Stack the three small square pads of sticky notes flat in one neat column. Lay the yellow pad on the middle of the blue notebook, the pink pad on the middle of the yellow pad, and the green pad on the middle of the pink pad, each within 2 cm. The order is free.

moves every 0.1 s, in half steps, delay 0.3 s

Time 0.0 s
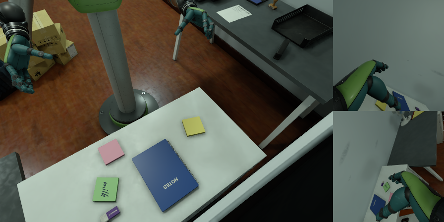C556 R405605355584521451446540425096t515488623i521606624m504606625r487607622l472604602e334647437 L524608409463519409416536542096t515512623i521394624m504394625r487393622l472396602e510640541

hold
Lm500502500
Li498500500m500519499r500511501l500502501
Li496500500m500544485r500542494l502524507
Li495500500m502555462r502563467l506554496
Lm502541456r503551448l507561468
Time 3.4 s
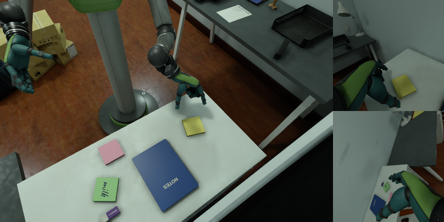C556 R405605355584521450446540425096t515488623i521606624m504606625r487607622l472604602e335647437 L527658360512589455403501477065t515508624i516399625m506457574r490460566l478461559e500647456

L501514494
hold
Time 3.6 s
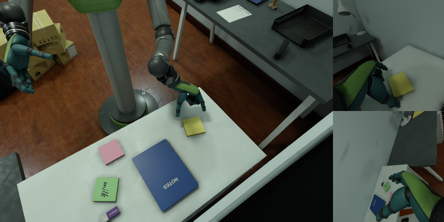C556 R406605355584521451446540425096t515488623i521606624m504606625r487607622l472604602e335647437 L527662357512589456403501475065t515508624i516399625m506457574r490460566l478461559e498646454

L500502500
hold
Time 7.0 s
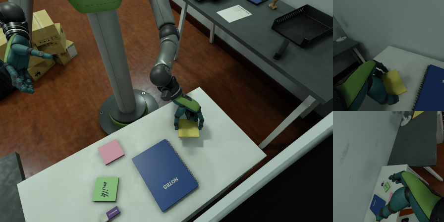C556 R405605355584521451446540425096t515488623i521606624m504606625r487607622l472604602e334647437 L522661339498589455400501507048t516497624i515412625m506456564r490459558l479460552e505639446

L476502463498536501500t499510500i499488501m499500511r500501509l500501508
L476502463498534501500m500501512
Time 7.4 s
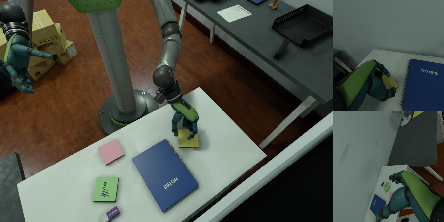C556 R406605355584521451446540425096t515488623i521606624m504606625r487607622l472604602e334647437 L517661330486589457406501534021t516478624i516429625m506456565r490459559l479460553e507636444

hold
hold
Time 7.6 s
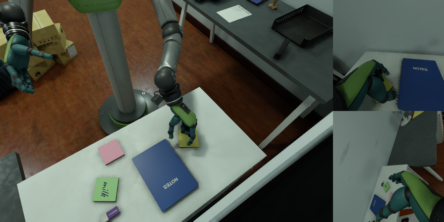C556 R405605355584521451446540425096t515488623i521606624m504606625r487607622l472604602e334647437 L515661327482589459409501542038t515490625i515416626m506457574r490460566l478461559e508634443

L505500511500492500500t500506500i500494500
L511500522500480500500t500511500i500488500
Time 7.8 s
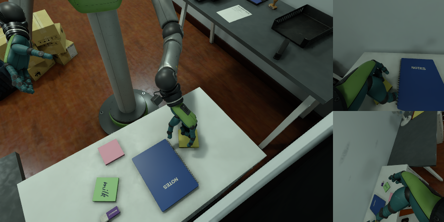C556 R405605355584521451446540425096t515488623i521606624m504606625r487607622l472604602e334647437 L515661327481589459410501543040t515491625i515416626m506457574r490460566l478461559e508634443

L514500529498472501500t500515500i500484500
L512502531498466501500
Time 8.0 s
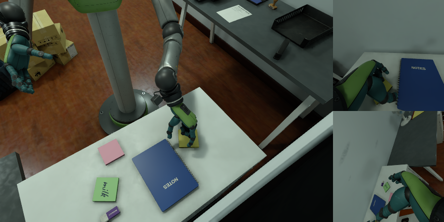C556 R405605355584521451446540425096t515488623i521606624m504606625r487607622l472604602e334647437 L515661328482589459409501541042t515492625i515414626m506457574r490460566l478461559e508635443

L513504532499462498500e487510507
L511506532499462498500e502502503
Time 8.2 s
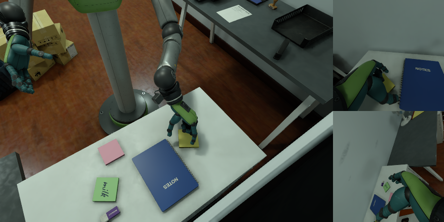C556 R405605355584521451447540425096t515488623i521606624m504606625r487607622l472604602e334647437 L517661331486589456405501531056t515502625i515404626m506457574r490460566l478461559e507636445

L513508532498468501500e507502507
L515510531498474501500e501506509
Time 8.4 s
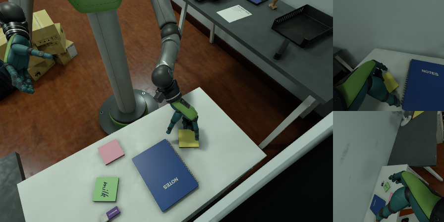C556 R405605355584521451446540425096t515488623i521606624m504606625r487607622l472604602e334647437 L519661335493589454402501518064t515507625i515399625m506457574r490460566l478461559e505638445

L511512526500484500500
L509510516
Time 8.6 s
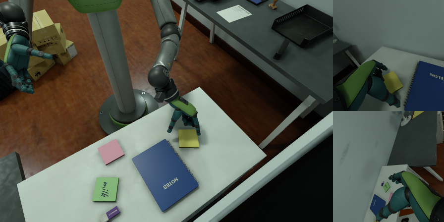C556 R405605355584521451446540425096t515488623i521606624m504606625r487607622l472604602e334647437 L520662338499588453400501505065t515507625i515399625m506457574r490460566l478461559e506638446

L506508508
hold
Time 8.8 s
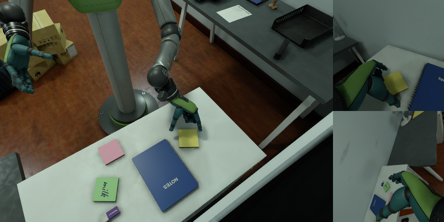C556 R405605355584521451446540425096t515488623i521606624m504606625r487607622l472604602e334647437 L522663341502588453400501498065t515507625i515399625m506457574r490460566l478461559e506639448

hold
L503512493
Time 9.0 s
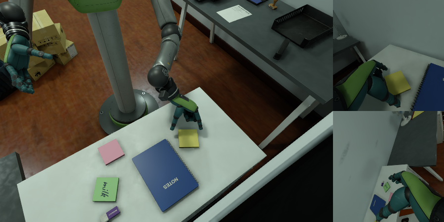C556 R406605355584521451446540425096t515488623i521606624m504606625r487607622l472604602e334647437 L522664342502588453400501498065t515507625i515399625m506457574r490460566l478461559e507639449

L506526484
L506536478
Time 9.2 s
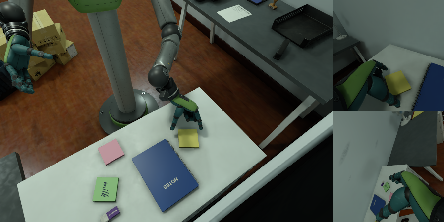C556 R405605355584521451446540425096t515488623i521606624m504606625r487607622l472604602e334647437 L522664342502588453400501498065t515507625i515399625m506457574r490460566l478461559e507639449

L506538478500498500500
L503532483
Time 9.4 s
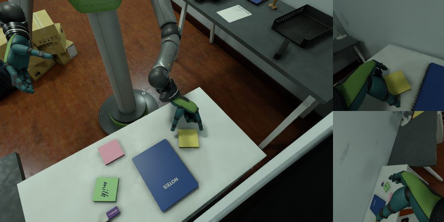C556 R405605355584521451446540425096t515488623i521606624m504606625r487607622l472604602e334647437 L523667341502588453400501498065t515507625i515399625m506457574r490460566l478461559e506639448

L501522487
L500512493
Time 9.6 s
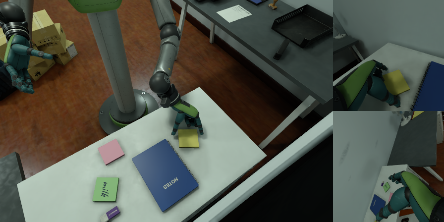C556 R405605355584521451446540425096t515488623i521606624m504606625r487607622l472604602e334647437 L524671338502588453400501497065t515507625i515399625m506457574r490460566l478461559e504638446

hold
L498506501t499499500
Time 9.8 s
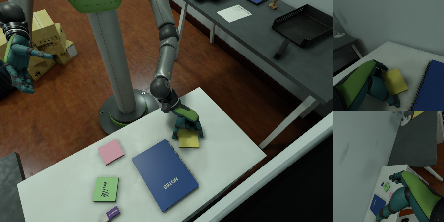C556 R405605355584521451446540425096t515488623i521606624m504606625r487607622l472604602e334647437 L524674337502588453400501497065t515508624i515399625m506457574r490460566l478461559e503638445

hold
Lt499497500i500504500
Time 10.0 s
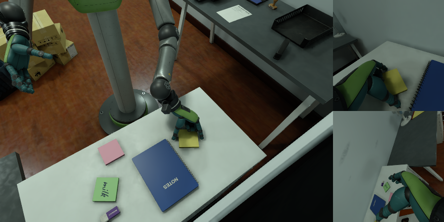C556 R405605355584521451446540425096t515488623i521606624m504606625r487607622l472604602e334647437 L524674336502588453400501497066t516509624i515399625m506457574r490460566l478461559e503638444

L499502498t499491500i500510500
L498500497t499486500i500514500
Lt499486500i500514500
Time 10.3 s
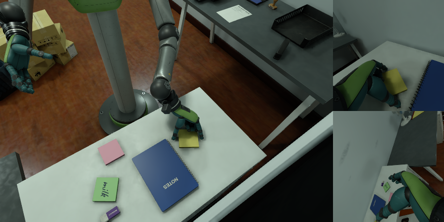C556 R405605355584521451446540425096t515488623i521606624m504606625r487607622l472604602e334647437 L524674336502588453400500497066t516509624i515399625m506457574r490460566l478461559e503638444

Lt499492500i500507500
Li500504501
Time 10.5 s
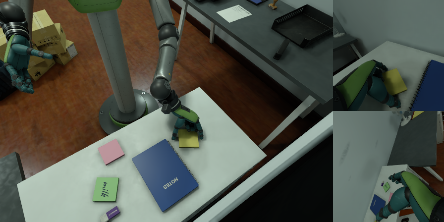C556 R405605355584521451446540425096t515488623i521606624m504606625r487607622l472604602e334647437 L524673336502588453400501497059t516505624i515405625m506457574r490460566l478461559e503637444

Lt499489501i500511501m500500498r500499498l501500499
Lt500482500i501518500m500500497r500500497l501500497
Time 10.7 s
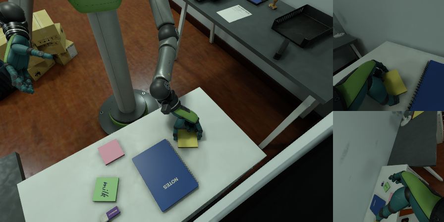C556 R405605355584521451446540425096t515488623i521606624m504606625r487607622l472604602e334647437 L524673336502588453400501497049t516498624i515411625m506457574r490460566l478461559e503637444

Lt500479500i501520499m500500497r500500497
L498500501m500500497r500500497l501500497
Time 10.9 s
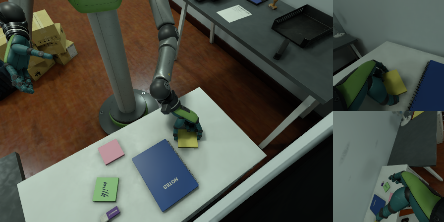C556 R405605355584521451446540425096t515488623i521606624m504606625r487607622l472604602e334647437 L524673336502588453400501497050t516498624i515411625m506457574r490460566l478461559e503637444

L498484501m500500497r500500497
L499466498500502500500m500500497r500500497l500500498
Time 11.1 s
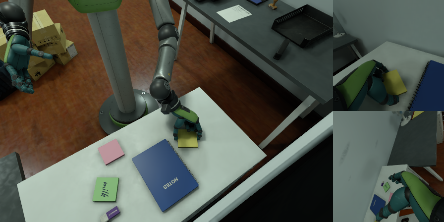C556 R405605355584521451446540425096t515488623i521606624m504606625r487607622l472604602e334647437 L524673336502588453400501497048t516498624i515412626m506457572r490460564l479461558e503637444

L493452487500512500500
L484452477500524500500m500500497r500499497l500500498
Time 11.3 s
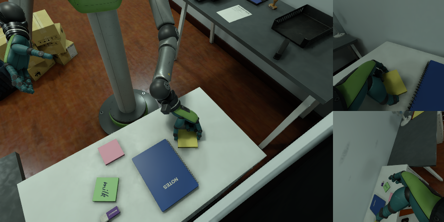C556 R405605355584521451446540425096t515488623i521606624m504606625r487607622l472604602e334647437 L524673336502588453400501497048t516497624i515412625m506456570r490460562l479461556e503637444

L479464471500532500500e520484493
L478480469500536500500m500500497r500499498l500499498
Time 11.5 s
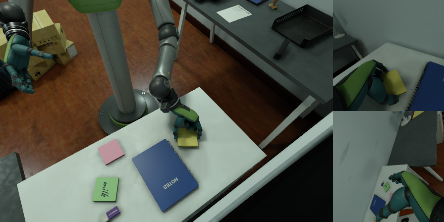C556 R405605355584521451446540425096t515488623i521606624m504606625r487607622l472604602e334647437 L523669336501588453400501499048t515497624i515412625m506456569r490460560l479461555e504637443

L479490468500538500500
L477494465500538500500m500499497r500499498
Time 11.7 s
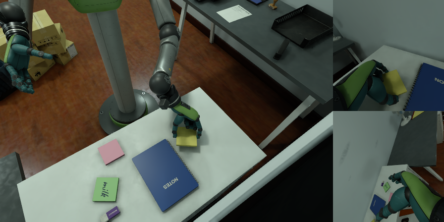C556 R405605355584521451446540425096t515488623i521606624m504606625r487607622l472604602e334647437 L521663333496588453400501509048t515497624i515412625m506456567r490460559l479460554e506635442

L477496465500536500500t502480500l500499499
L477498465498536501500
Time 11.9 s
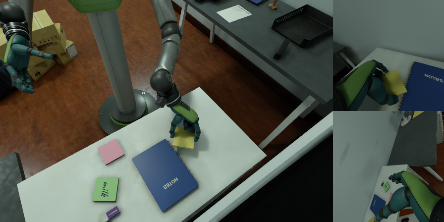C556 R406605355584521451446540425096t515488623i521606624m504606625r487607622l472604602e334647437 L518662329490588454403501523048t515497624i515412625m506456565r490459558l479460553e508634442

L477500468498538501500m500499499r499499499l500499499
L476502466500538500500
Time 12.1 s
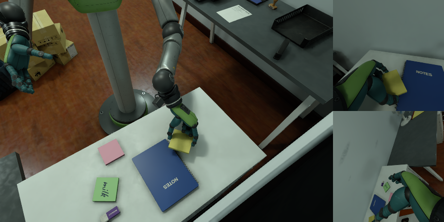C556 R405605355584521451446540425096t515488623i521606624m504606625r487607622l472604602e334647437 L516661325484589456407501537048t515497624i515412625m506456564r490459557l478460552e508632440

L477502465500538500500
L474502464498538501500
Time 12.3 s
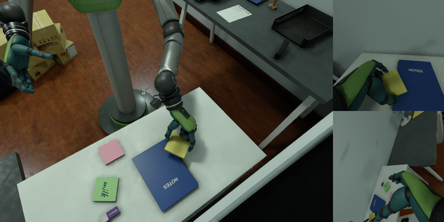C556 R405605355584521451446540425096t515488623i521606624m504606625r487607622l472604602e334647437 L513661322478588459413501549049t516497624i515412625m506455563r490458556l478459551e509630439

L476502466498538501500
L473502463500536500500
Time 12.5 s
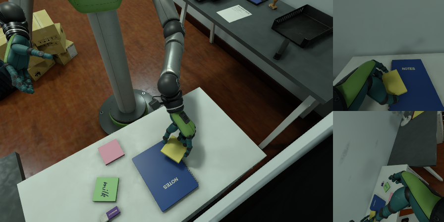C556 R406605355584521451446540425096t515488623i521606624m504606625r487607622l472604602e334647437 L510662318472589463421501561049t516497624i515412625m506455562r490458556l478458551e509627436

L471506459500528500500
L470508458499518498500
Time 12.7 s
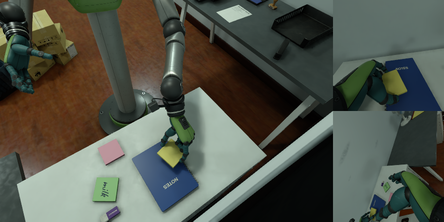C556 R406605355584521451446540425096t515488623i521606624m504606625r487607622l472604602e334647437 L507662314467588467431501572049t516497624i515412625m506455562r490458556l478458551e508624433

L478508469
L487506482500502500500
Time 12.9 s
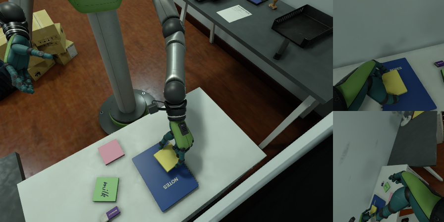C556 R406605355584521451446540425096t515488623i521606624m504606625r487607622l472604602e334647437 L504662310462588472440501580049t516497624i515412625m506455562r490458556l478458551e505619428

L495504494
hold
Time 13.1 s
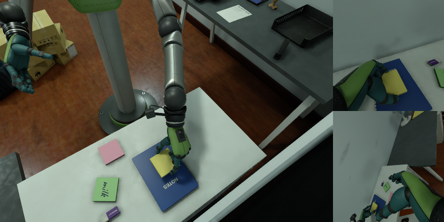C556 R405605355584521450446540425096t515488623i521606624m504606625r487607622l472604602e335647437 L501663306461588473445501584049t516497624i515412625m506455562r490458556l478458551e501615424

hold
Lt500480499r500499500
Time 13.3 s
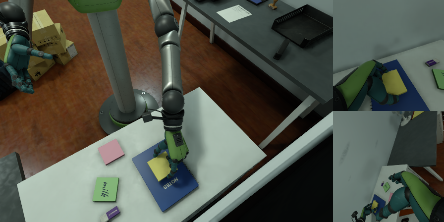C556 R406605355584521451446540425096t515488623i521606624m504606625r487607622l472604602e335647437 L500664304461588474445501584049t516497624i515412625m506455562r490458556l478458551e500613423

L500502500
L504514499500498500500
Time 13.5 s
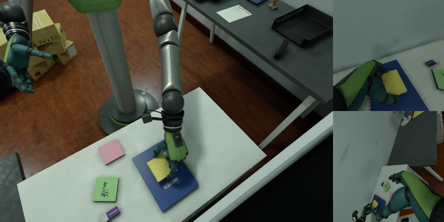C556 R406605355584521451446540425096t515488623i521606624m504606625r487607622l472604602e334647437 L500664304461588474445501584049t516497624i515412625m506455562r490458556l478458551e500614423

L508526497
L505530497500498500500
L503526498
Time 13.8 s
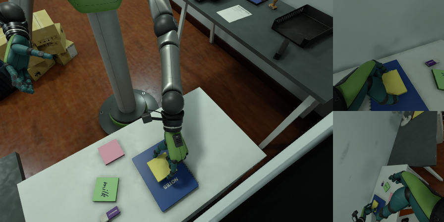C556 R405605355584521451446540425096t515488623i521606624m504606625r487607622l472604602e334647437 L500664304461588474445501584049t516497624i515412625m506455562r490457556l478458551e499613422

L502514499
hold
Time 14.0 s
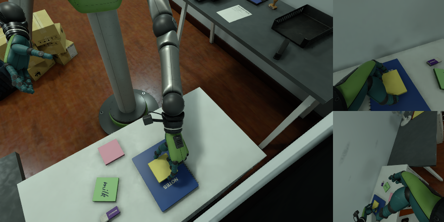C556 R405605355584521451446540425096t515488623i521606624m504606625r487607622l472604602e334647437 L501668304461588473444501583049t515497624i515412625m506455562r490457556l478458551e498612421

hold
L501502502t500485500i501514500
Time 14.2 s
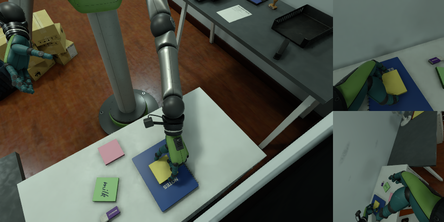C556 R405605355584521451446540425096t515488623i521606624m504606625r487607622l472604602e334647437 L501670304461588473444501583049t516498624i515412625m506455562r490457556l478458551e496610420

L501500502t500495500i500505500
Lt500501500i500499500
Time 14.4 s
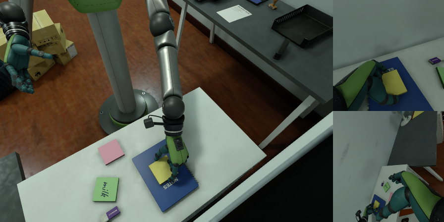C556 R405605355584521451446540425096t515488623i521606624m504606625r487607622l472604602e334647437 L501670304461588473444501583049t516498624i515412625m506455562r490457556l478458551e496610420

Lt500501500i500499500
Lt500502500i500498500
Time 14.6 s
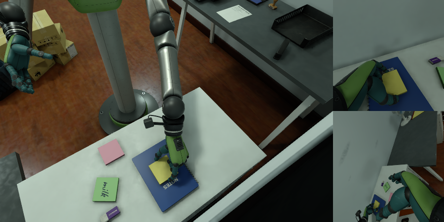C556 R405605355584521451446540425096t515488623i521606624m504606625r487607622l472604602e334647437 L501670304461588473444501583050t516498624i515412625m506455562r490457556l478458551e497611420

Lt500502500i500498500
Lt500505500i500494500m500501502r500501501l500501501
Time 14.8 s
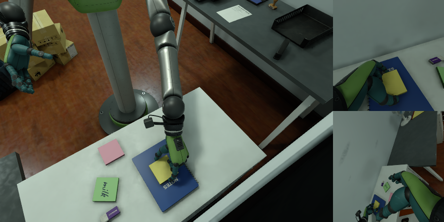C556 R405605355584521451446540425096t515488623i521606624m504606625r487607622l472604602e334647437 L501670304462588473444501583052t516500624i515410625m506455562r490457556l478458551e497611420

Lt500509500i500490500m500501505r500500503l500500503
Lt500511499i501487499m500501506r500501504l500501503
L498492501t499500500i501498500m500500506r500502507l501502506
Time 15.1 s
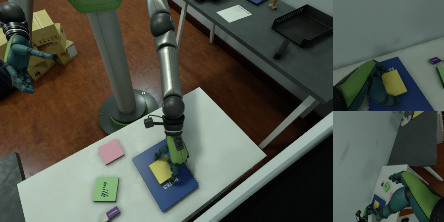C556 R405605355584521451446540425096t515488623i521606624m504606625r487607622l472604602e334647437 L501670304462588473444501583056t516502624i515408625m506455563r490457556l478459551e497611420

L497474500t499498500i500501500m500500506l501501503
L485462506m500501505r500501505l500500503
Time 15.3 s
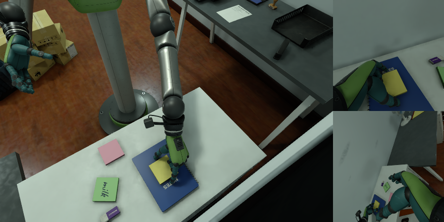C556 R405605355584521451446540425096t515488623i521606624m504606625r487607622l472604602e334647437 L501670304462588473444501583067t515509624i515398625m506456567r490458559l478459553e497611420

L457456519i500496499r500500502l500500502
L431464535502502499500m500500502r500500502l501501503e521548536
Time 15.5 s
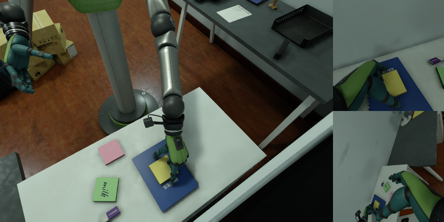C556 R406605355584521451446540425096t515488623i521606624m504606625r487607622l472604602e334647437 L501667304462588473444501583063t515507624i515403626m506456570r490460563l478461557e498612421

L413480540500502497500l501501502e509546533
L405496543500502497500
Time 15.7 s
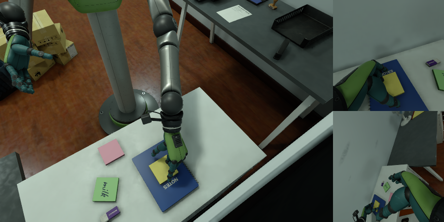C556 R406605355584521451447540425096t515488623i521606624m504606625r487607622l472604602e334647437 L497663306462588473444501583062t515507624i515403626m506457573r490460565l478460558e501617425

L399502545503502498500
L399502545
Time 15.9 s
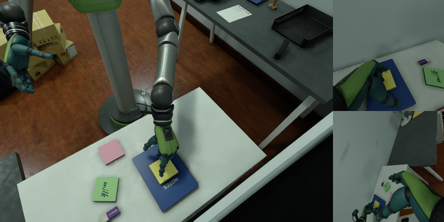C556 R406605355584521451447540425096t515488623i521606624m504606625r487607622l472604602e334647437 L488660310463589473444502583064t515507624i515399625m506456574r490460566l479461560e502622428

L403506543502504499500
L413510540
